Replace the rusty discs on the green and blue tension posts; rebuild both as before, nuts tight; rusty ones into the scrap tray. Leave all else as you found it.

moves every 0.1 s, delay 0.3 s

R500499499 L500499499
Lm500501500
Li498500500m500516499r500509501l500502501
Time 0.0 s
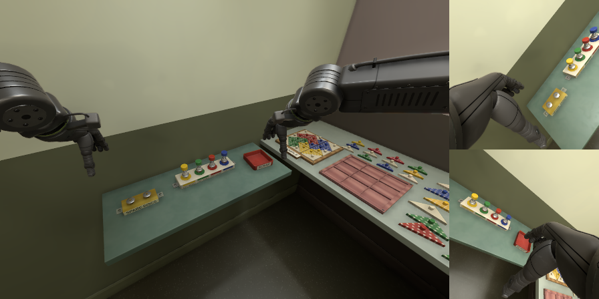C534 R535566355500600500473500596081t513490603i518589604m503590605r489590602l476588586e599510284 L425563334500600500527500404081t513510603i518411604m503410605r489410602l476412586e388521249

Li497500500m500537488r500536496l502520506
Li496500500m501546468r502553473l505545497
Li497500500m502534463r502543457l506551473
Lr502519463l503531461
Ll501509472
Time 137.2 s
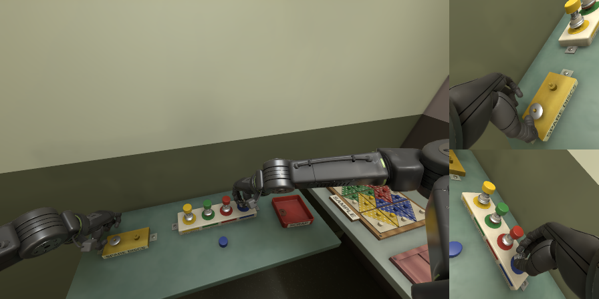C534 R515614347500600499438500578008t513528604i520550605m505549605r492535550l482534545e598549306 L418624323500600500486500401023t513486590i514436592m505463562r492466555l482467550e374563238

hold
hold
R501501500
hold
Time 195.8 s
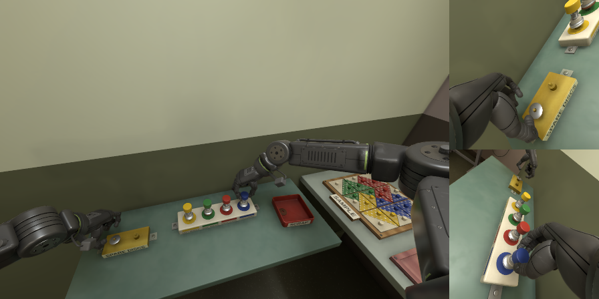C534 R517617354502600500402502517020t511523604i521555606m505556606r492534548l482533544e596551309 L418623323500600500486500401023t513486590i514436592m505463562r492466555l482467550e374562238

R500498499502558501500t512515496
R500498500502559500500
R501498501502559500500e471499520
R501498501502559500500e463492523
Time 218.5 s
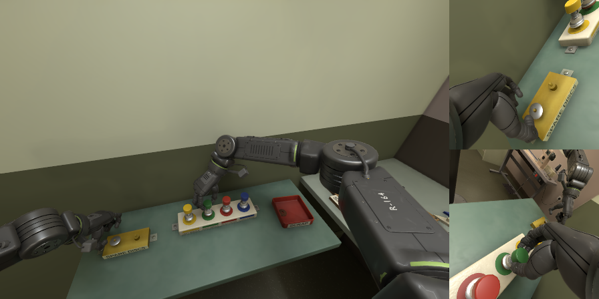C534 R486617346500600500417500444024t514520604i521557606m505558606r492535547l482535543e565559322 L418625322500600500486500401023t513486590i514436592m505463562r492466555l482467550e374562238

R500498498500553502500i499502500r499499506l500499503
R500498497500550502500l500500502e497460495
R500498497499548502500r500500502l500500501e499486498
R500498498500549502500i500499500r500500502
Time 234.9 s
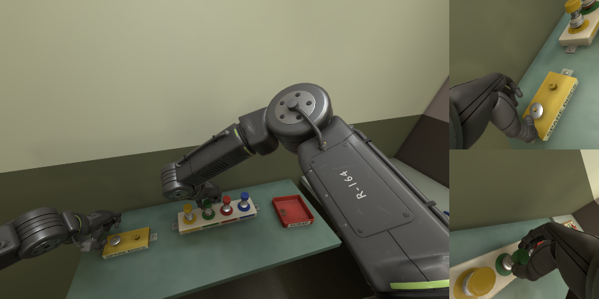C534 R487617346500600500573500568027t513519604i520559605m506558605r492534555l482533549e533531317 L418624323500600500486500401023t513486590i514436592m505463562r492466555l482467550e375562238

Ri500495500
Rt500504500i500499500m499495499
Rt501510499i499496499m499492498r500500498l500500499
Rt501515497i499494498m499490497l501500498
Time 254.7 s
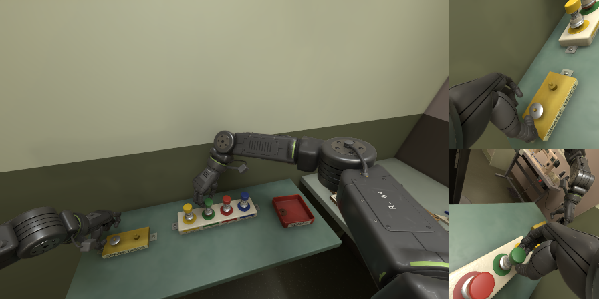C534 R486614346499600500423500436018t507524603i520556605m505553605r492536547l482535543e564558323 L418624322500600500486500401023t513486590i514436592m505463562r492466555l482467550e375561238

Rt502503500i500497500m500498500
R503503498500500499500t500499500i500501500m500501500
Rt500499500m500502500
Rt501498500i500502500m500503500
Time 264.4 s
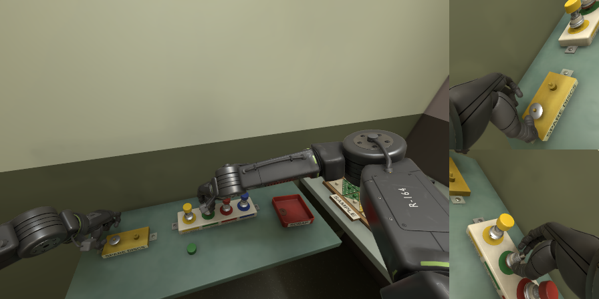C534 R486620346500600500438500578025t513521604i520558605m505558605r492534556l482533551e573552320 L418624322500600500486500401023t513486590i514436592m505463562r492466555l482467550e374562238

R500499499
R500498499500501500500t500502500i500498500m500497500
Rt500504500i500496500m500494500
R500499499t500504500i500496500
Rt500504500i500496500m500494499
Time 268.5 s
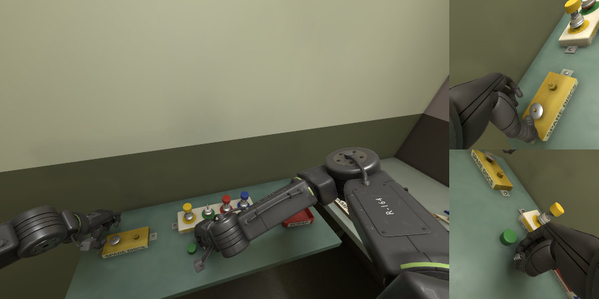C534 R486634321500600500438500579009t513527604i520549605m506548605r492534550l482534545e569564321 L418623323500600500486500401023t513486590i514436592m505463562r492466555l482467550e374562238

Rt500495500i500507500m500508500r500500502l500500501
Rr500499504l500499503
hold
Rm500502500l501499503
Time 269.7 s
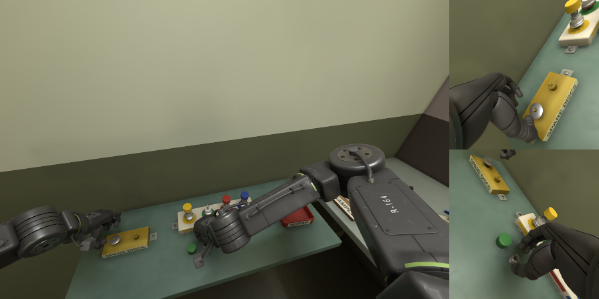C534 R486629321500600500438500579025t513520604i520558605m506558605r492534555l482533550e570561321 L418623323500600500486500401023t513486590i514436592m505463562r492466555l482467550e374562238

R500499500
hold
Ri500501500
Rt499497501i499505501m499497498
Rt499488502i497515502m499486488
Rt500477501i497524501m499480474
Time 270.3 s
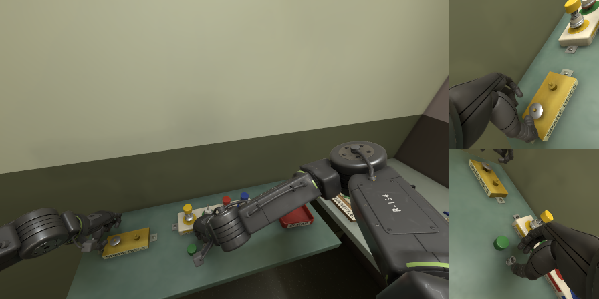C534 R486628321500600500438500579025t513520604i520558605m506558605r492534555l482533550e570560321 L418625323500600500486500401023t513486590i514436592m505463562r492466555l482467550e374562238

Rt500475498i495524498m500483467
Rt501481497i495515497m501494474
Rm501500485
Rt500496499m500500493
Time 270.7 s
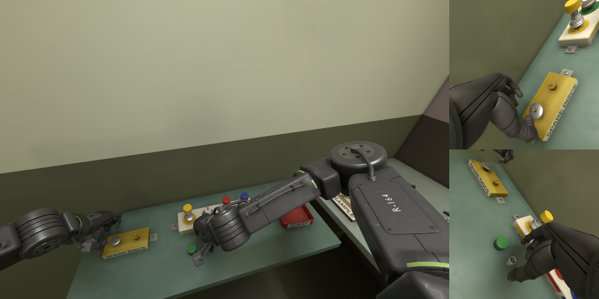C534 R485628321500600500438500579044t512503606i517579607m504540585r492534555l482533550e570560321 L418625323500600500486500401023t513486590i514436592m505463562r492466555l482467550e374562238

Rm500499496
R501498499t500502501i500493501
R501493499t500508501i500488495
R501487500t500510498i499485489
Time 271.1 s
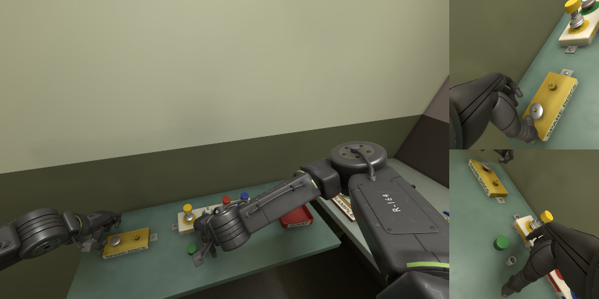C534 R485628321500600500438500579061t513490603i513588604m505537564r492534555l482533550e570560321 L418625323500600500486500401023t513486590i514436592m505463562r492466555l482467550e374562238

R501484504t500511494i500488487
R501483508i500490492
R501483513i501491497
R501483517t501499491i500497499
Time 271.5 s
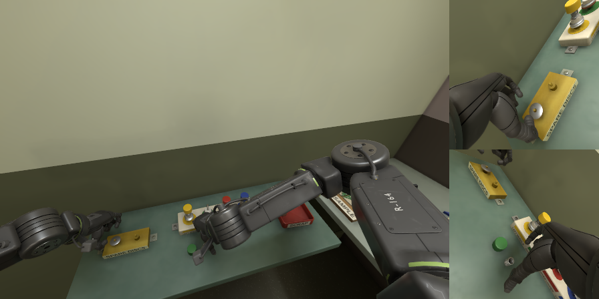C534 R486626321500600500438500579045t512497603i513572597m505536562r492534555l482533550e570559321 L418625323500600500486500401023t513486590i514436592m505463562r492466555l482467550e374562238

R501483521t499502488i500496500
R501484523t500510491i500498500
R501487525t501511494e503488498
R501488526t500505499i500498500
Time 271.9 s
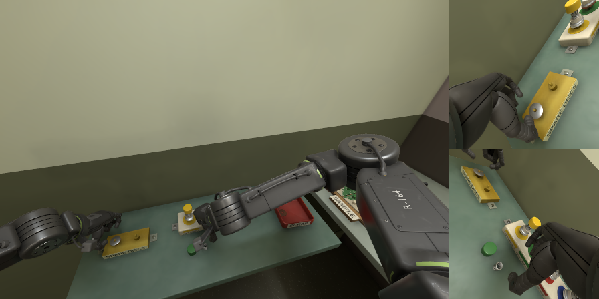C534 R486620326500600500438500579033t513505598i513564591m505536562r492534555l482533550e572555321 L418625323500600500486500401023t513486590i514436592m505463562r492466555l482467550e374562238

R501490527t500500499i501496499m500500499r500500499l500500499
R502492527t500498500i500500499m500501500r500501500l500500501
R502496527t501503499i500501500r500500501l500500501
R502499525t500501499i500501500r500500501
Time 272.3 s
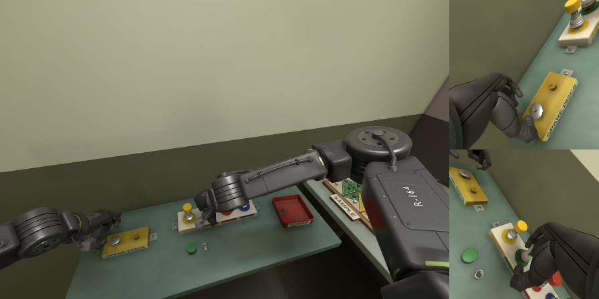C534 R486615334500600500438500579021t513514591i514561592m505536562r492534555l482533550e573550320 L418624323500600500486500401023t513486590i514436592m505463562r492466555l482467550e374561238

R501505520t500502499i500497499m500500498r500500498l500501498
R501511514t500501500i500501500m500499500r500500499l501500500
R501521508t500502500i500499500m500499500l501500499
R501529504i499502501m500500501r500500501l500500501e493514503
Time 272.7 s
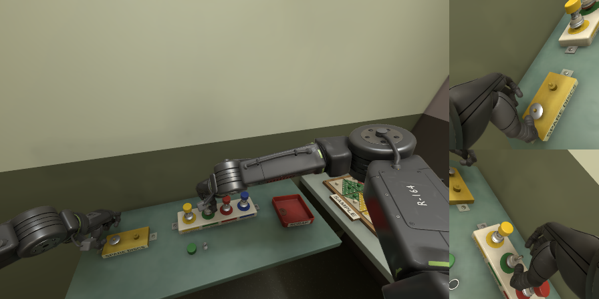C534 R486614343500600499438500579021t513515590i514560591m505537562r492534556l482533550e574549320 L418623323500600500486500401023t513486590i514436592m505463562r492466555l482467550e374562238

R501531501t500501500
R500526499
R500517499i500501500
R501508499
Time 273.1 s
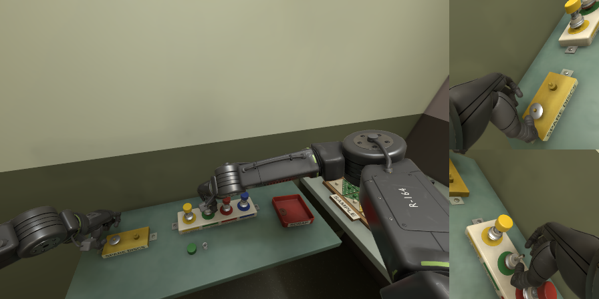C534 R486621346500600500438500579018t513517590i514560591m505537562r492534555l482533550e573553321 L418624323500600500486500401023t513486590i514436592m505463562r492466555l482467550e374562238

hold
hold
hold
Rt500502500i500497500
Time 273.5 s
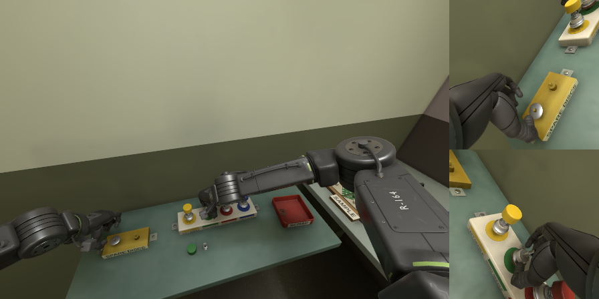C534 R486627346500600500438500579019t513518590i514561591m505537562r492534555l482533550e572557321 L418624323500600500486500401023t513486590i514436592m505463562r492466555l482467550e374562238

Rt501505500i501495500
hold
Ri501495500
Ri500495500
Rt499497500i500495500
Ri500497500
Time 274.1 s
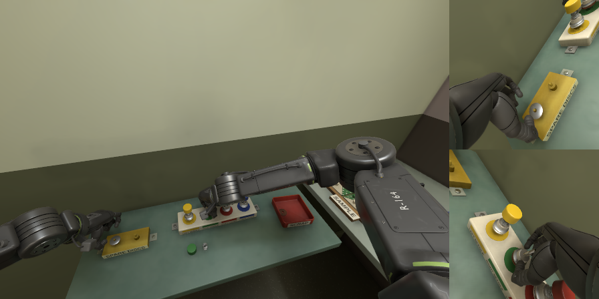C534 R486627346500600500438500579013t514521590i515557591m505537562r492534555l482533550e572557321 L418624323500600500486500401023t513486590i514436592m505463562r492466555l482467550e374562238

Rt500502499i500499499
Rt501505499i501497498m500500497r500500497l501500498
Rt501504499i501498498
R501498499t500503500i500496499l501500498
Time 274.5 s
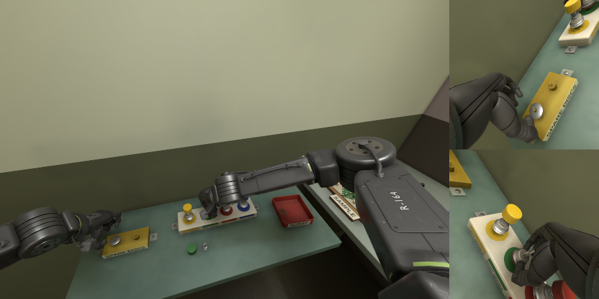C534 R486627346500600500438500579012t514520590i515553592m505537562r492534555l482533550e572557321 L418624323500600500486500401023t513486590i514436592m505463562r492466555l482467550e374562238

R500492499t500503499i500496499m500500497r500500498l500500498
R500485499r500500498l500500498
R500479499m500500497r500500498l500500498
R501476499i501495498r500500498
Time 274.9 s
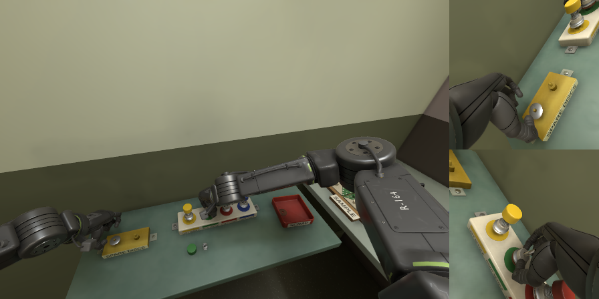C534 R486627346500600500438500579009t514523590i515553591m505537559r492534553l483533548e572557321 L418624323500600500486500401023t513486590i514436592m505463562r492466555l482467550e374562238

R501475499m500500498l500501498
R501476498r500501498
R505482489
R510491478e510493496
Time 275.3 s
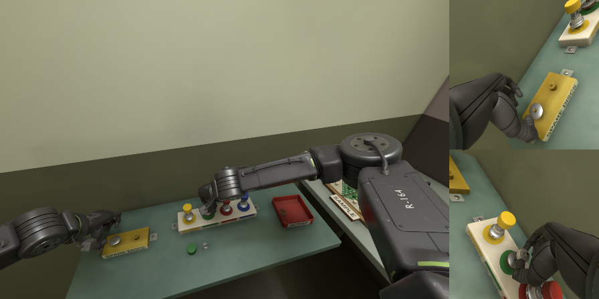C534 R486622346500600500438500579009t514523591i515553592m505537556r492534550l482533546e573554321 L418624323500600500486500401023t513486590i514436592m505463562r492466555l482467550e374562238

R516507466e515503495
R519523458e516514495
R520537456e514524496
R519544459e509528496
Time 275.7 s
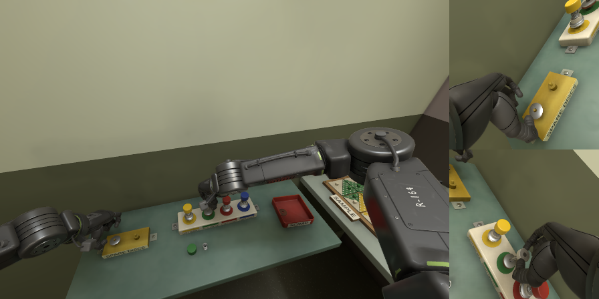C534 R487615343500600500438500579009t514523591i515553592m505537555r492535549l482534544e575551320 L418624323500600500486500401023t513486590i514436592m505463562r492466555l482467550e374562238

R515544467
R510541476
R506533485
R503524493
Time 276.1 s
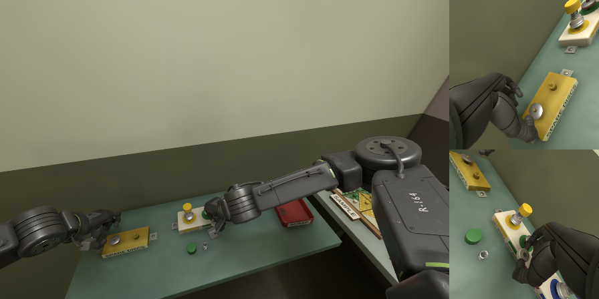C534 R493625330500600500439500579009t514523591i515553592m505537555r492535549l482534544e580556318 L418623323500600500486500401023t513486590i514436592m505463562r492466555l482467550e374561238

R501514497
hold
hold
R501500499
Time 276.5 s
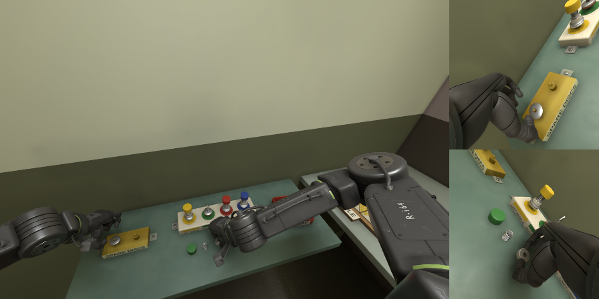C534 R496637324500600500439500579009t514523591i515553592m505537555r492535549l482534544e580565318 L418624323500600500486500401023t513486590i514436592m505463562r492466555l482467550e374562238

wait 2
Rt499501499i500498499
Rt500500501i500499500
Rt500499500i500501500
Rt500498500i500502500
Rt500497500i500502500
Rt500497500i500503500
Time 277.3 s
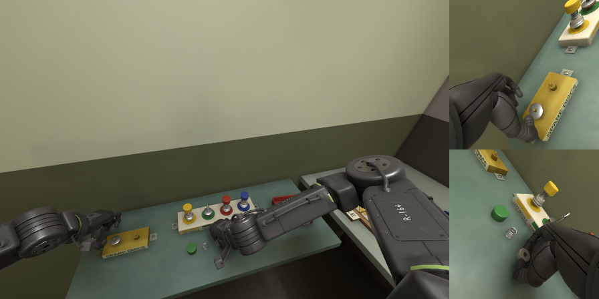C534 R496639324500600500438500579010t514523591i515554592m505537555r492535549l482534544e580566317 L418624323500600500486500401023t513486590i514436592m505463562r492466555l482467550e374562238

Rt499495500i499508500m500500503r500500502l500500501
Rt500497500i499508500m500500505r500499504l500498502
Ri499507500m500500505r500499503l500499504
Ri499504500m500500504
R500495500t500497500i499506500r500500502
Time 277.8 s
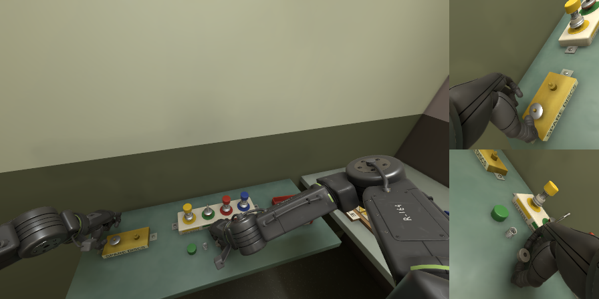C534 R496639324500600500438500579018t514518591i514559591m505537557r492534550l482534545e580566317 L418624323500600500486500401023t513486590i514436592m505463562r492466555l482467550e374562238

R500486500i499505500m500500502l500500501
R499475503i500501500l500500501
R496466509i500497500r500500502l500500501e500476502
R493460517
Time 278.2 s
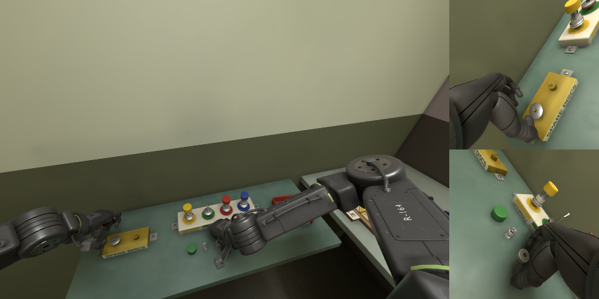C534 R496638324500600500438500579023t514516591i513566591m505537561r492534553l482533548e580566317 L418624323500600500486500401023t513486590i514436592m505463562r492466555l482467550e374562238

R489457527
R485458534
R482461539
R482472539e484479505
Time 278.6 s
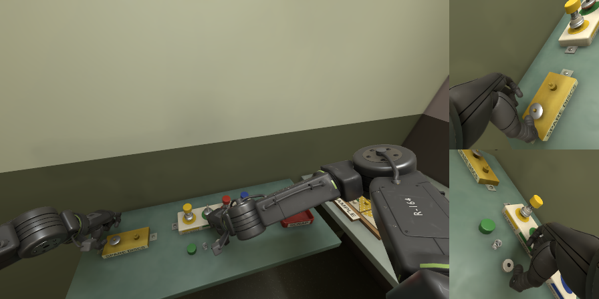C534 R494627328500600500438500579024t514514591i513565591m505537562r492534555l482533549e580559318 L418624323500600500486500401023t513486590i514436592m505463562r492466555l482467550e374562238

R484488536
R488508527
R494525516501500500500
R498534507
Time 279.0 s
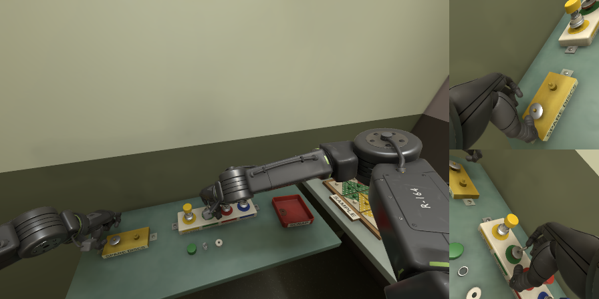C534 R488616340500600499438501579024t514514591i513564591m505537562r492534555l482533549e577551319 L418624323500600500486500401023t513486590i514436592m505463562r492466555l482467550e374562238

R500534501
R501526499
R501515499
hold
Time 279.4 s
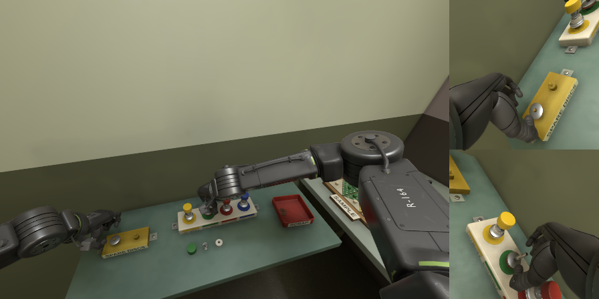C534 R486623346500600500438501579024t514514591i513564591m505537562r492534555l482533549e572553321 L418624323500600500486500401023t513486590i514436592m505463562r492466555l482467550e374562238

hold
hold
hold
Rt500504500i501495500
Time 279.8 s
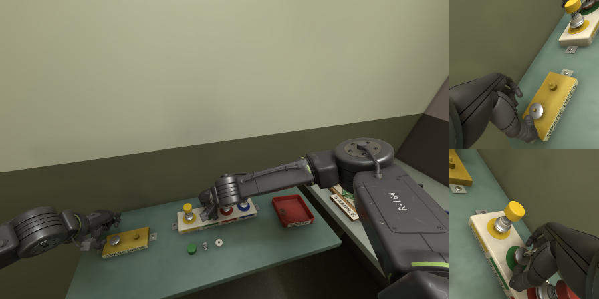C534 R486629346500600500438500579024t514514591i513564591m505537562r492534555l482533549e571558321 L418624323500600500486500401023t513486590i514436592m505463562r492466555l482467550e374562238

hold
Ri501495501
Rt500502500i500495501
Rt500502500i500495500
Rt500503500i500494500
Rt500500499i500498499
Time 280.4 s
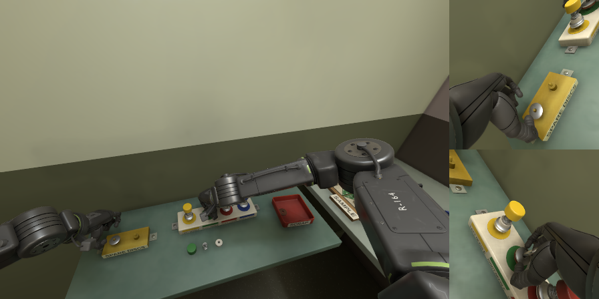C534 R486629346500600500438500579018t514518591i514560591m505537562r492534555l482533549e571558321 L418624323500600500486500401023t513486590i514436592m505463562r492466555l482467550e374562238

Rt500503499i501496498m500500498r499500498l501500499
Rm500500497l501500498
R501499499t501505499i501495498r500500497
R501494499m500500497l500500498
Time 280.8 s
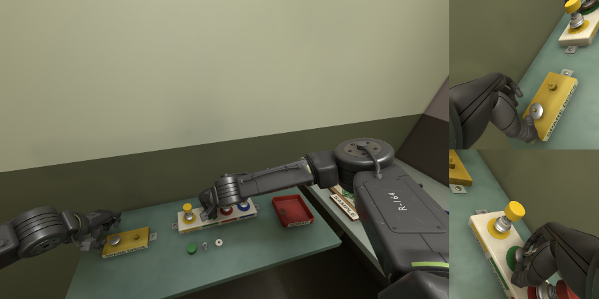C534 R486629346500600500438500579015t514518591i514556593m505537562r492534555l482533549e571558321 L418624323500600500486500401023t513486590i514436592m505463562r492466555l482467550e374562238

R500487499r500500498l500500498
R500479499m500500497r500500498e500486500
R501474499r500500498l500501498
R501472499
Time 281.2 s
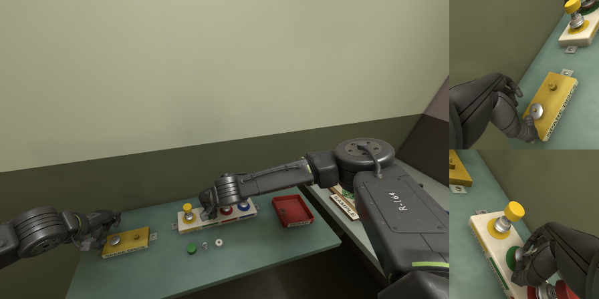C534 R486628346500600500438500579013t514520591i515556592m505537559r492534552l482533547e572557321 L418624323500600500486500401023t513486590i514436592m505463562r492466555l482467550e374562238

R501472499m500500498r500501498
R504474496l500501499
R511479490t499501498i500497499m500500499
R521491481m500500501r500501501l500500501
